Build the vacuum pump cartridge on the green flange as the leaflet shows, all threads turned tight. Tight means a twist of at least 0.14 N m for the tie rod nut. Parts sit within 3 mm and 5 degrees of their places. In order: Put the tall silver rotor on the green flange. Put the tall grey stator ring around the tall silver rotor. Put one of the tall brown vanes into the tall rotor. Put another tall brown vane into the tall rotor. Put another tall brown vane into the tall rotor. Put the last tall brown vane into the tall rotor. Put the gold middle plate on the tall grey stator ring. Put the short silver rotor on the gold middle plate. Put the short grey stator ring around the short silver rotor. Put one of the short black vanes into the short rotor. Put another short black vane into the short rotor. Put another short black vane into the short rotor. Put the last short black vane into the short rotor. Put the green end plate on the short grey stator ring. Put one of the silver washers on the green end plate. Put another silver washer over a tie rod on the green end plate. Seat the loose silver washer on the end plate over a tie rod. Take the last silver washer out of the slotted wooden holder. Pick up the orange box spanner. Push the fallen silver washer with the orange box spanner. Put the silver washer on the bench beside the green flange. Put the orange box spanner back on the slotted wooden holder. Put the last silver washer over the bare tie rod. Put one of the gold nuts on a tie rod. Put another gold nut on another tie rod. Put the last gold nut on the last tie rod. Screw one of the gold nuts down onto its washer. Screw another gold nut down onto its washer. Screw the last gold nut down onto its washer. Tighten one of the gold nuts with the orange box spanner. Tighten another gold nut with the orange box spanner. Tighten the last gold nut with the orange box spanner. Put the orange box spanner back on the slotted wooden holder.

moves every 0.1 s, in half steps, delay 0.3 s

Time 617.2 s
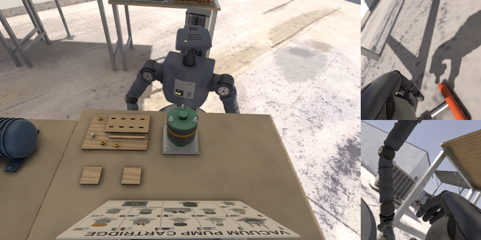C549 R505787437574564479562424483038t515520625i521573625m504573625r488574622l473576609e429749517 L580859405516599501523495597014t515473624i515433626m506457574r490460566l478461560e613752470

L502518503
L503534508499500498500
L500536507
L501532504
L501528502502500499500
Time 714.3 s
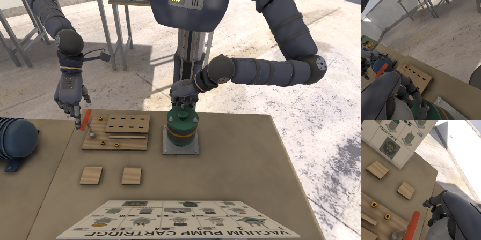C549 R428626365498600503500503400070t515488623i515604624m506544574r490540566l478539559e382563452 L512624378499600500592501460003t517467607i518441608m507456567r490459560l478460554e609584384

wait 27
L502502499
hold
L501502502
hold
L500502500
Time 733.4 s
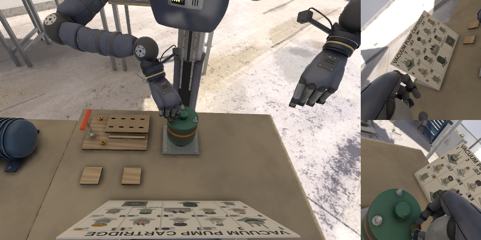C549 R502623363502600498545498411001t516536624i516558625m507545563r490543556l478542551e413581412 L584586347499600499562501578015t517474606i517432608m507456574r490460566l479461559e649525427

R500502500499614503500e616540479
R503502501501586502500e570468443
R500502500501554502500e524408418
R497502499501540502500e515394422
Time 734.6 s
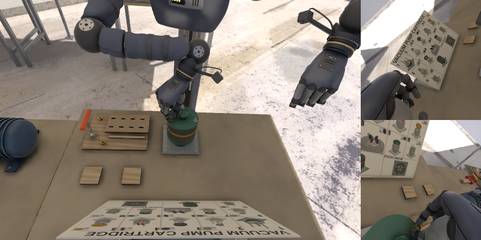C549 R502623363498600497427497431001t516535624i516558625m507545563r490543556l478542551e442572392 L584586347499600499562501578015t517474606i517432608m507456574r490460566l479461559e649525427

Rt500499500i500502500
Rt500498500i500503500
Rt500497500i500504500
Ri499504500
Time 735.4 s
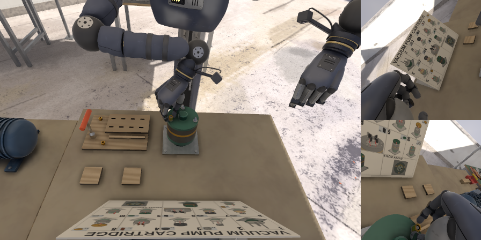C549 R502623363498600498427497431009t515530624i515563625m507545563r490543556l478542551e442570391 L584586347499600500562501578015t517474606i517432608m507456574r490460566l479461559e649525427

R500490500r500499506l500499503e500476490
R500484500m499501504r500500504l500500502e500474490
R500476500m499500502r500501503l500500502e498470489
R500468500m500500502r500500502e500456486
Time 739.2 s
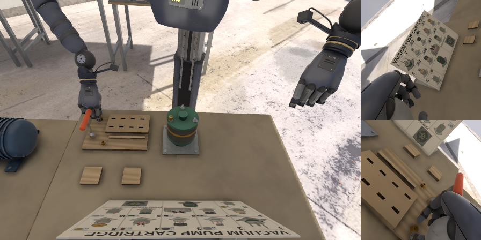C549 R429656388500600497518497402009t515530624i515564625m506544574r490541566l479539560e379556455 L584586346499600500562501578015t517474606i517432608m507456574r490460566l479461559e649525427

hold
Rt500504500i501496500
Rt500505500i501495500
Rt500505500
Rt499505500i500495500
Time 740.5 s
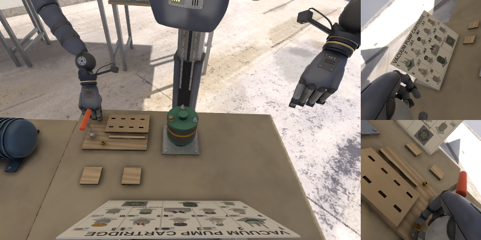C549 R429657388500600497519497402000t515535624i517558625m506544571r490541563l479539557e379556454 L584586347499600499562501578015t517474606i517432608m507456574r490460566l479461559e649525427

R501438502
R507424500m500500497r500501497l500500498e493460522
R515416494500498500500
R530430491500482500500m500500497r499501498l500501498
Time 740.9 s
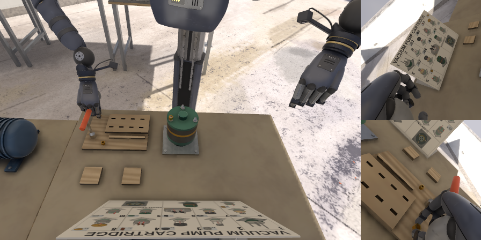C549 R429648388500600497519497402000t515536624i517558625m506544567r490541560l479540554e378550458 L584586347499600500562501578015t517474606i517432608m507456574r490460566l479461559e649525427

R545452489502464499500e499484491
R556470483502454499500
R564482481500450500500t503515495m500501499r500501499l500501499e505490446
R569486480500450500500e509494436
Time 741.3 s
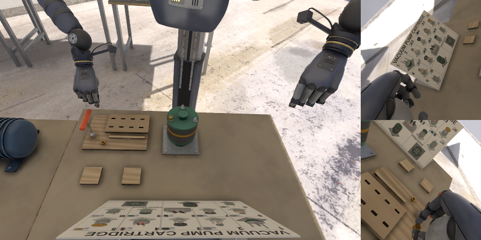C549 R434632387501600497528497404000t515536624i517558625m506544564r490541557l479540552e377544460 L584586347499600499562501578015t517474606i517432608m507456574r490460566l479461559e649525427

R570486482500450500500e515494429
R570484482500450500500e517490428
R570486482500452500500e523492424
R570486482499452498500e528488423 Le500500500
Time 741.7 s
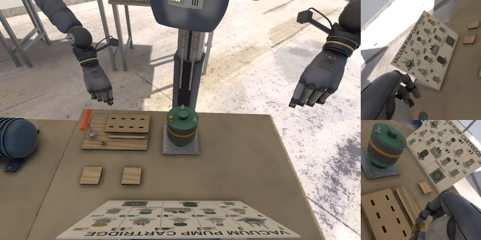C549 R448628383502600498561497421001t516536624i517558625m506545563r490542556l478542551e379542446 L584586347499600499562501578015t517474606i517432608m507456574r490460566l479461559e649525427

R571486483499450498500e534482419
R570486482500450500500e540486417
R570486482500450500500
R571484483502450499500
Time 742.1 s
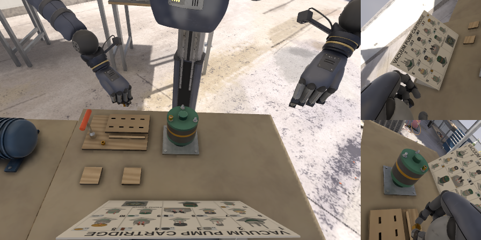C549 R466625379503600498588497453001t516536624i517558625m506545563r490542556l478542551e385539429 L584586347499600499562501578015t517474606i517432608m507456574r490460566l479461559e649525427

R571484483502452499500
R568486483500452500500
R568486483499450498500e559522438
R571486483499450498500e567518438
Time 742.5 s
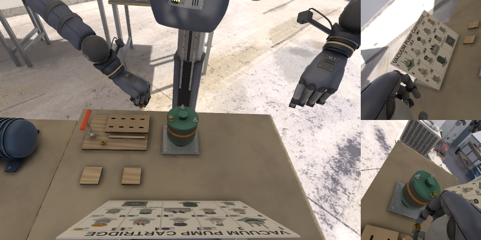C549 R480622375503600500599497484001t516536624i517558625m506545563r490542556l478542551e395541414 L584586347499600499562501578015t517474606i517432608m507456574r490460566l479461559e649525427

R571484481500452500500e572518442
R570486482500452500500e580518443
R570486482500452500500e587514446
R570486482500452500500t503516494i501485494r500501500e593508449
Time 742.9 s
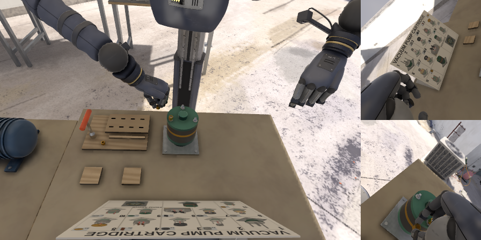C549 R497618371503600501596497526001t516536624i517558625m506545563r490542556l478542551e410546400 L584586347499600499562501578015t517474606i517432608m507456574r490460566l479461559e649525427

R570484482499452498500 L500498500
R566486484497454499500
R559490487498458501500
R545498489500468500500
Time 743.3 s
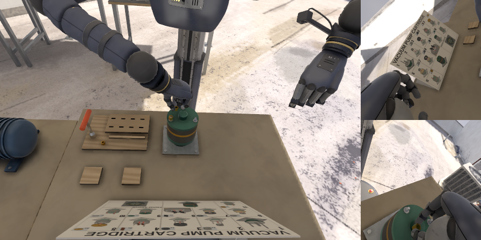C549 R511615367503600502583497556001t516536624i516558625m506545563r490543556l478542551e430548389 L584586347499600499562501578015t517474606i517432608m507456574r490460566l479461559e649526427

R532508493500478500500
R515520497498488501500e533528499
R503526498e513538505
R497518499500500500500
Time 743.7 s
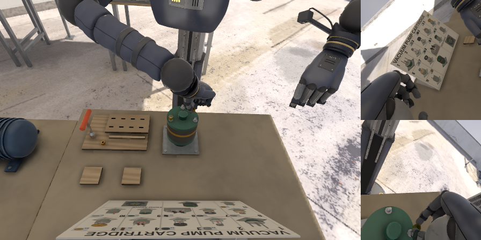C549 R523614364502600503562497578001t517536624i516558625m506545563r490543556l478542551e447551385 L584586347499600499562501578015t517474606i517432608m507456574r490460566l479461559e649526427

hold
R500500500
Rt501515495
hold
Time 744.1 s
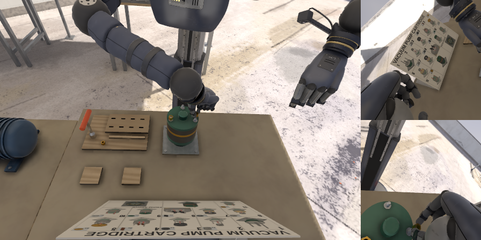C549 R523618364502600503561497579001t517536624i516558625m506545563r490543556l478542551e449556386 L584586347499600500562501578015t517474606i517432608m507456574r490460566l479461559e649525426

hold
R497502499
R496506498e499514503
R497508499e499522506
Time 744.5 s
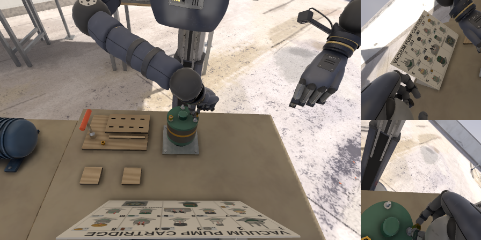C549 R524618364502600502561497579001t517536624i516558625m506545563r490543556l478542551e449556386 L584586347499600500562501578015t517474606i517432608m507456574r490460566l479461559e649525426

R498508501e501520504
R500506500t500515494e501508502
R500506500
R500504500
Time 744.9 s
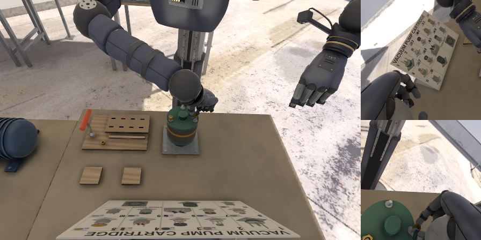C549 R523620364502600502561497579001t517536624i516558625m506545563r490543556l478542551e449559387 L584586346499600499562501578015t517474606i517432608m507456574r490460566l479461559e649525427

R498506501
hold
hold
R500502500
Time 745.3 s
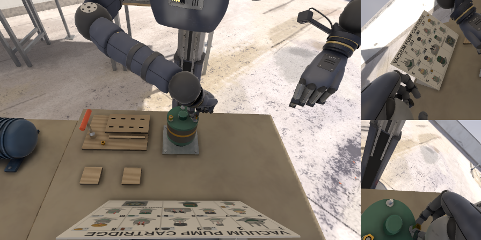C549 R523621364502600502561497579001t516536624i516558625m506545563r490543556l478542551e449560387 L584586347499600499562501578015t517474606i517432608m507456574r490460566l479461559e649525427

hold
hold
R500506500
R500510500
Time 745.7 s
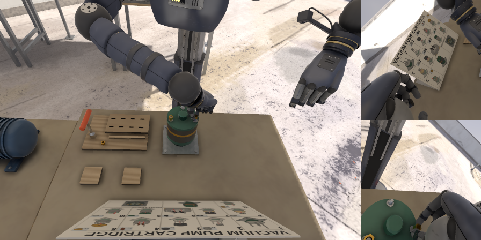C549 R523621364502600502561497579001t516535624i516558625m506545563r490543556l478542551e449560387 L584586347499600499562501578015t517474606i517432608m507456574r490460566l479461559e649525427

R498510501
R498512501500504500500
R500512500500522500500
R500506500500546500500
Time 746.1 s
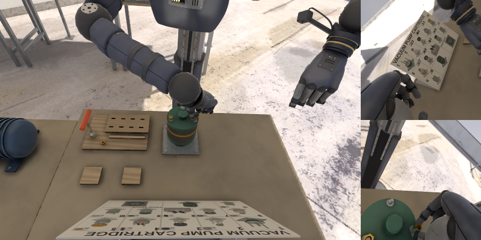C549 R523621364502600502561497579001t516535624i516557625m506545563r490543556l478542551e449560387 L584586347499600499562501578015t517474606i517432608m507456574r490460566l479461559e649525427

R499502498500576500500e425498517
R497500499500596500500
R497500499499590498500e425476517
R499500498499572498500e451460507
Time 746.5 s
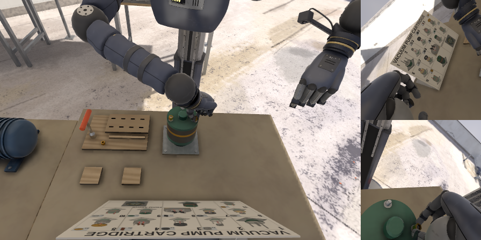C549 R524623364502600502579497561001t515535623i516558625m506545563r490543556l478542551e439561389 L584586346499600500562501578015t517474606i517432608m507456574r490460566l479461559e649525427

R498502497500564500500
R498502497500562500500
R497500499500560500500e486490505
R498502501500558500500e482540517
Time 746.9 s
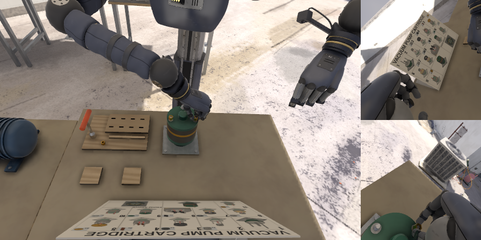C549 R523623364503600500600497497001t515536623i516558625m506545563r490543556l478542551e428554391 L584586347499600499562501578015t517474606i517432608m507456574r490460566l479461559e649526427

R499502498500560500500
R499502498500564500500
R499502498498578501500
R499502498498592501500
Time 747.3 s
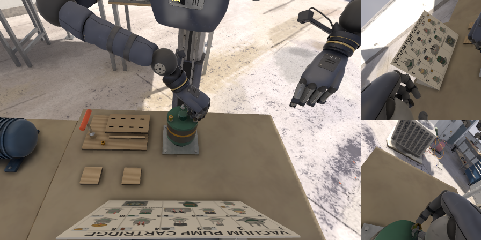C549 R524623364503600500591497460001t515536623i516558625m506545563r490543556l478542551e424558393 L584586347499600499562501578015t517474606i517432608m507456574r490460566l479461559e649525427

R498502497498604501500t501514496i503484494
R498502497498612501500e585562498
R499502498500616500500
R499502498501616502500e612550501
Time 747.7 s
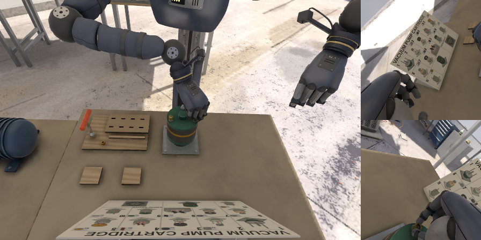C549 R524623364502600498551497414001t515536623i516558625m506545563r490543556l478542551e431572396 L584586347499600499562501578015t517474606i517432608m507456574r490460566l479461559e649525427

R497500499499602503500t502517494
R498502501499584503500e584494489
R498502501501558502500e551456472
hold
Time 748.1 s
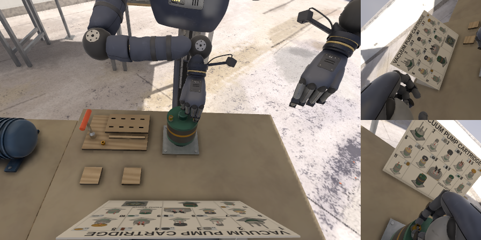C549 R523623364500600497461497408002t515534624i517557625m506545563r490543556l478542550e453583396 L584586347499600499562501578015t517474606i517432608m507456574r490460566l479461559e649526427

R497500499501506502500
hold
Rt503515495i502486495
R497502499500498500500t501507498i501493498
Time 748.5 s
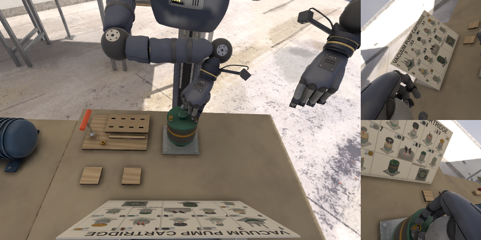C549 R523623364498600498438497421001t515535624i517557625m506545563r490543556l478542550e460578393 L584586347499600499562501578015t517474606i517432608m507456574r490460566l479461559e649525427

Rt499500500i499500500
R497500499t500499500i500502500
Rt500498500i500503500
Rt500498500i500504500
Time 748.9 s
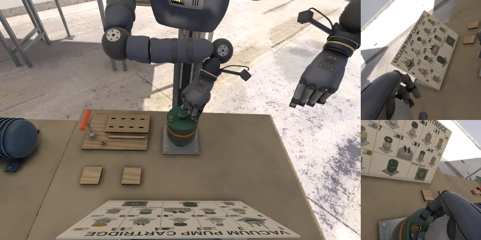C549 R523623364498600497438497422002t515534624i517557625m506545563r490543556l478542550e460578393 L584586347499600499562501578015t517474606i517432608m507456574r490460566l479461559e649525427

hold
Rt500499500
hold
Rm500500501r500500501l500500501
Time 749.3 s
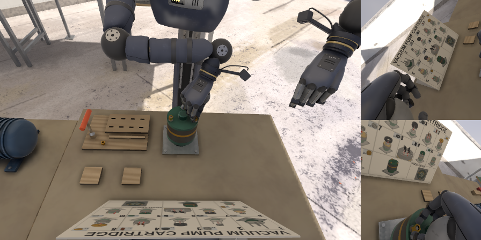C549 R523623364498600498438497421008t515530625i517562625m506545563r490543556l478542550e459578393 L584586347499600499562501578015t517474606i517432608m507456574r490460566l479461559e649525427

R500496500i499501500m500498504r500498503l500499503
R500490500i499502500m500499504r500499503l501497504e499484491
R501482502t500499500m500499507r500498506l500499504e498472487
R500474500r500500504l500499503e499464484
R498468501m500501504r500500504l500500502e499458481
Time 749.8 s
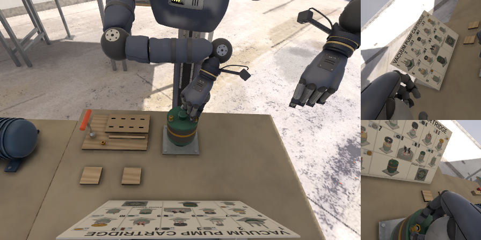C549 R523622364498600497439497421008t515530624i516564625m507544567r490542559l478539554e459576392 L584586347499600499562501578015t517474606i517432608m507456574r490460566l479461559e649525427

R496466501500494500500m500500502r500500502l501500502e490460482
R487468499501486502500m500500502r500500502e478468489
R466480499502480503500m500500502l500500502e453480495
R440498497502474503500m500500502r500499501l500500502e425482500
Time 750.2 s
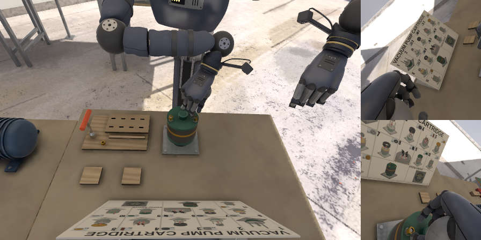C549 R523616364498600497440497420010t515529624i516564625m507544572r490541564l478539557e458568388 L584586347499600500562501578015t517474606i517432608m507456574r490460566l479461559e649526427

R419510495502468503500r500499501e399480508
R403514493503462505500r500499501e381476520
R397518495503460505500e373472533
R395518494503458505500e372470546
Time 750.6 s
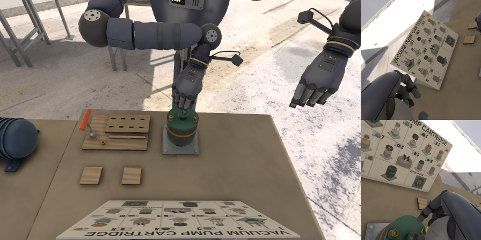C549 R508615363496600498460497408009t515529624i516564625m507543574r490540565l478539559e443563389 L584586346499600499562501578015t517474606i517432608m507456574r490460566l479461559e649526427

R393518495502458506500e375468558
R393518495501458504500e381466571
R393518495499458506500e391468581
R392518494499458506500e403466588
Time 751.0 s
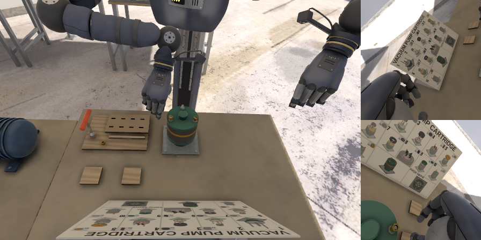C549 R488618362492600498487497401009t515529624i516564625m507543574r490540566l478539559e415557398 L584586347499600500562501578015t517474606i517432608m507456574r490460566l479461559e649525427

R393520495499458506500e415466592
R395524494499456506500e428472593
R403534496499454506500e446476580
R413546496498454504500e464480561
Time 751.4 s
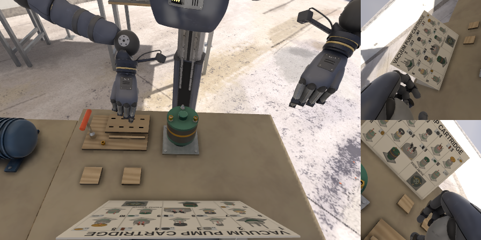C549 R461623360488599494524497403009t515529624i516564625m507543574r490540566l478539559e393549417 L584586347499600499562501578015t517474606i517432608m507456574r490460566l479461559e649525427

R430558497496454505500e482490534
R449568496496456505500e496496508
R467568498498462504500
R483562500498468504500
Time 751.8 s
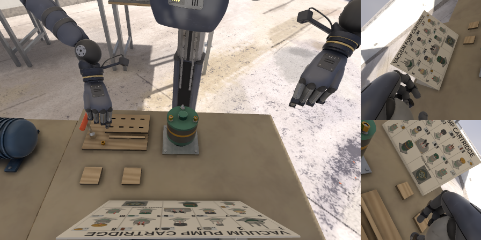C549 R443635359487598488556497417009t515529624i516564625m507543574r490540566l478539559e385545430 L584586347499600499562501578015t517474606i517432608m507456574r490460566l479461559e649525427

R493552500497476502500
R497538499498484501500
R498524501498492501500
hold
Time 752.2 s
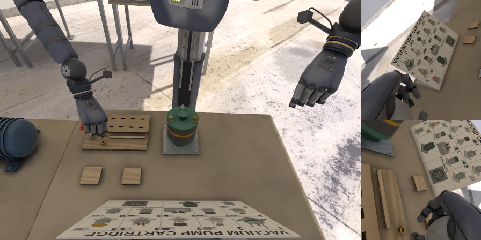C549 R439647359488598483572497431009t515529624i516564625m507543574r490540566l478539559e387547427 L584586346499600500562501578015t517474606i517432608m507456574r490460566l479461559e649525427

R501502502500500500500
hold
R500498500
hold
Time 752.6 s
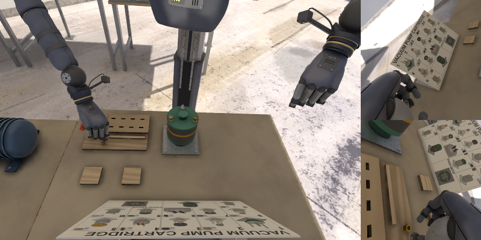C549 R439649359488598483574497433009t515529624i516564625m507543574r490540566l478539559e388549426 L584586347499600499562501578015t517474606i517432608m507456574r490460566l479461559e649525427

hold
R500504500
R503518501500502500500
R503530501500504500500
R500532500500504500500
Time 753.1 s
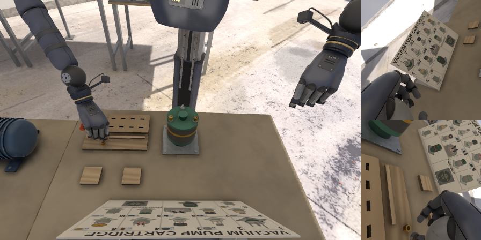C549 R439650359488598483574497433009t515529624i516564625m507543574r490540566l478539559e388549426 L584586347499600499562501578015t517474606i517432608m507456574r490460566l479461559e649525427

R500528500
R500516500
hold
hold
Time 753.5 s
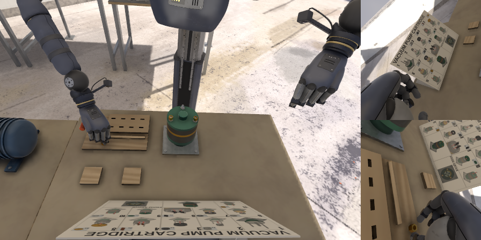C549 R440656359488598483572497431009t515529624i516564625m507543574r490540566l478539559e389555426 L584586347499600499562501578015t517474606i517432608m507456574r490460566l479461559e649525427

R501500502
Rt500504500i500497500
R500500500t500505500i500496500
Rt500505500i500496500
Rt500505500i500496500
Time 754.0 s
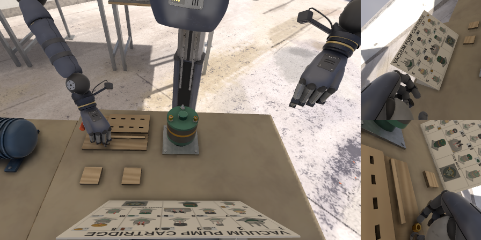C549 R440657359488598483573497431007t515531625i516563625m507543574r490540566l478539559e389556427 L584586347499600499562501578015t517474606i517432608m507456574r490460566l479461559e649525427

Rt500505500i500496500
Rt500503499i500497499
Rt501509497i502491497m500500498r500500498l500500499
Rt502515494i503485494m500500497r500500497l501500497
R500498500t502517494i503484494m500500497
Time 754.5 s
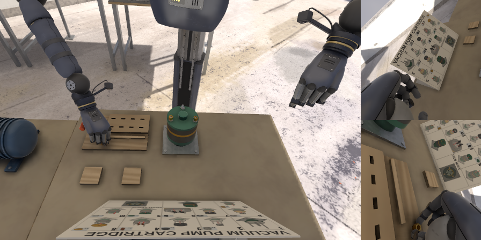C549 R440657359488598483573497431002t515535625i515560626m507543574r490540566l478539559e389556426 L584586347499600499562501578015t517474606i517432608m507456574r490460566l479461559e649525427

R500484500500496500500i502483494m500500497r500500497l501501498
R503468501500490500500m500500497r500500497l500500498
R515454504500480500500m500500497l500500498
R527448508500472500500t502517494m500500497r500500497l500500498
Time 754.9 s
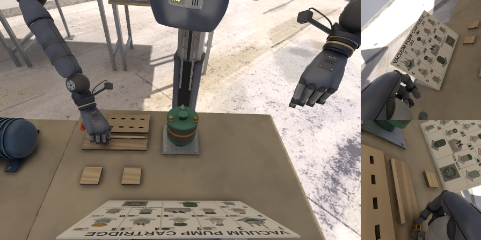C549 R440655359488598483573497432000t515536624i516559625m507543571r490540563l479540556e388554426 L584586347499600500562501578015t517474606i517432608m507456574r490460566l479461559e649525427

R541450511500462500500
R549456512500458500500m500500497r500501497l500501498
R545466513503464501500e534446458
R541478514503472501500m500500497l500501498e522472475
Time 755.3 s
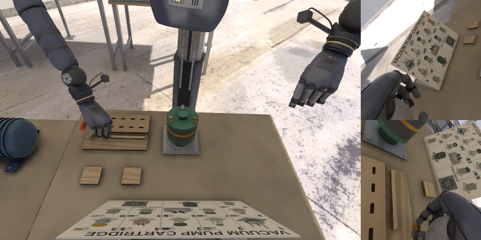C549 R446645360492598480586496449000t515536624i516558625m507544567r490540559l479540554e391539419 L584586347499600499562501578015t517474606i517432608m507456574r490460566l479461559e649525427

R540480516503474501500m500501498r499501499e518480480
R538480513500476500500
R548478513500472500500
R570468518500460500500m500501499r500501499
